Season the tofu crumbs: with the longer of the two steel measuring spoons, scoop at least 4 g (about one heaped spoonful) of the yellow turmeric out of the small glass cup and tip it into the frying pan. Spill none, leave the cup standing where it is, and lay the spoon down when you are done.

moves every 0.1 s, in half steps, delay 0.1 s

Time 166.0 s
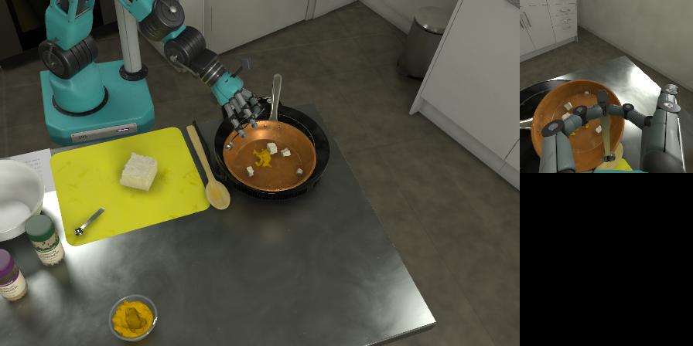C551 R511709459573555460473469409005t500487608i519576617m500507609r481575616

R453540477505496537500
R449548476505496537500
R448556473505496537500
R448560473506494535500
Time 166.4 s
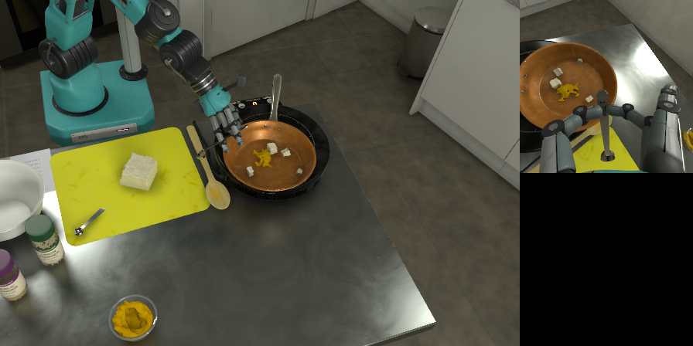C551 R500720454556575464485467407005t500487608i519576617m500507609r481575616

R448562473508494536500
R444566472508496536500
R443566474508494536500
R443568474510494535500
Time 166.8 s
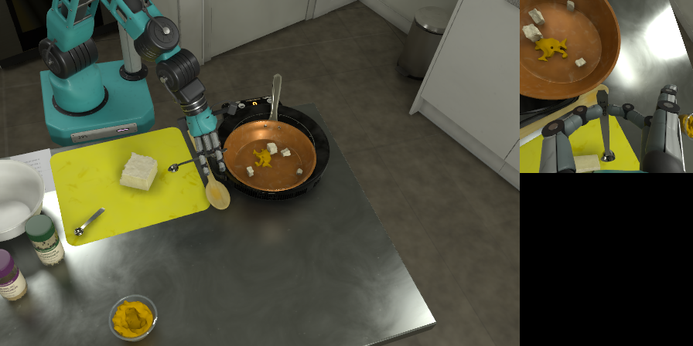C551 R487734448535589471498470405005t500487608i519576617m500507609r481575616

R445570474513496533500
R445572476513496533500
R443572480513494533500
R445572483513494533500
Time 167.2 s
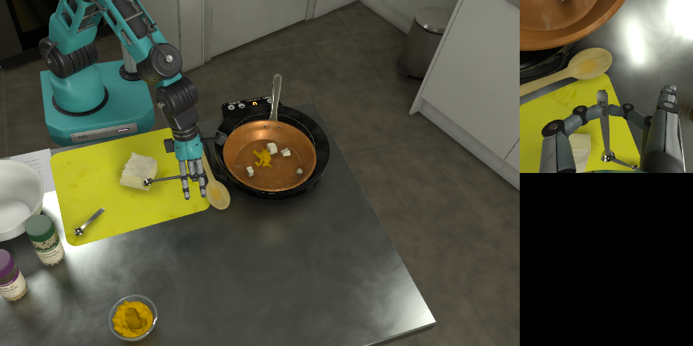C551 R475750443513597481508480402005t500487608i519576617m500507609r481575616

R447572483515496532500
R456564486512498527500
R465556491509498519500
R478544495507498513500
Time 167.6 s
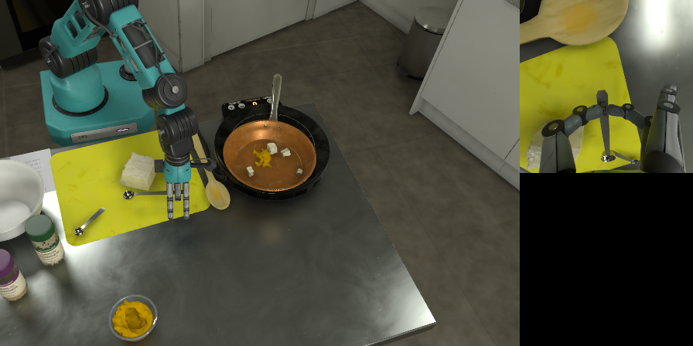C551 R464764441494599490513491401005t500487608i519576617m500507609r481575616

R489532496504498508500
R496524499
R498518499
R500512500
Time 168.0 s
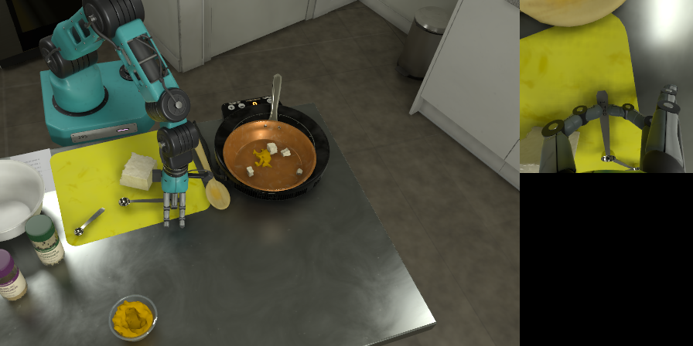C551 R463770440490599492515493401005t500487608i519576617m500507609r481575616

R500506500
hold
R500500500
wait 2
Rt500501499i500502498m500499498r500502499
Rt500494501i500504497m500508500r500505497
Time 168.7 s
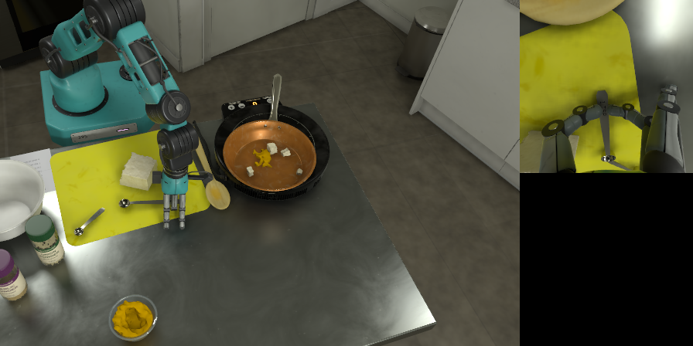C551 R463771440490599492515493401005t500487608i519576617m500507609r481575616

Rt500485500i500509493m500518500r500507495
Rt500483500i500508494m500521501r500508494
Rt500483499r500507495
Rt500489500i500503497
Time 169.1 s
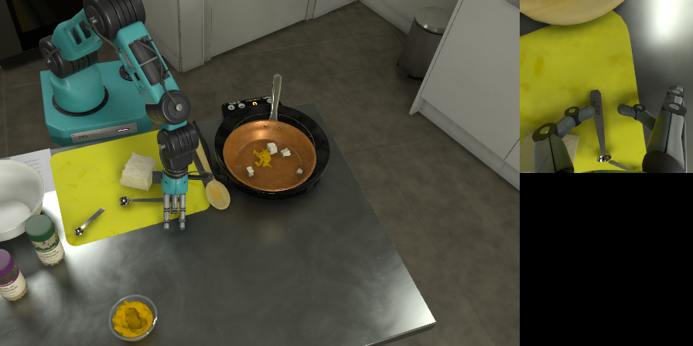C551 R463771440490599492515493401037t500474608i519582612m500525610r481584611

R498494499t500495500i500503497r500503498
R498486499t500499500i500503497
R500470500498500499500i500502498
R500456500497500497500
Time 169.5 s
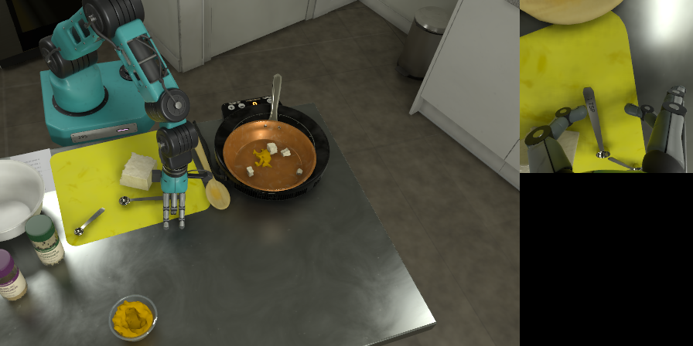C551 R463767440491599491515493401045t500469607i519582612m500528610r481586609

R499436502492500493500
R499420502487500489500
R499406502480500485500
R499400502476500482500
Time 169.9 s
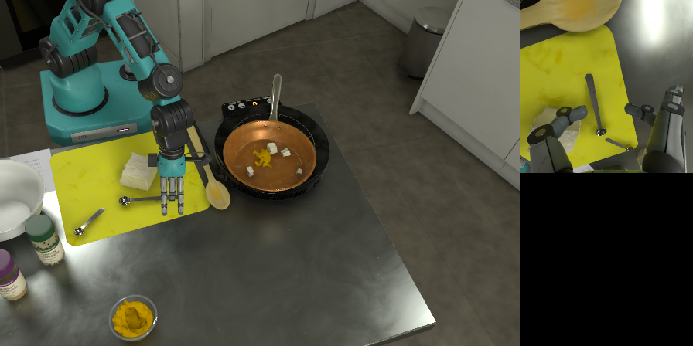C551 R463750440499598481514481403044t500469607i519580613m500529610r481586609

R499406504479500481500
R497418503482500484500
R497442501487500489500
R500464500490500493500
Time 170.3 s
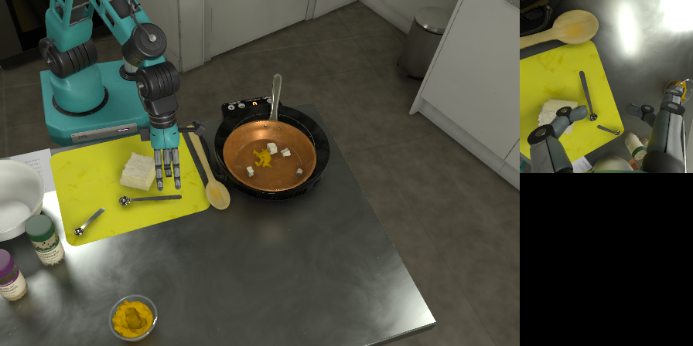C551 R463733440510594468511467406044t500469607i519580614m500529610r481586609

R500482500
R500494500
hold
hold
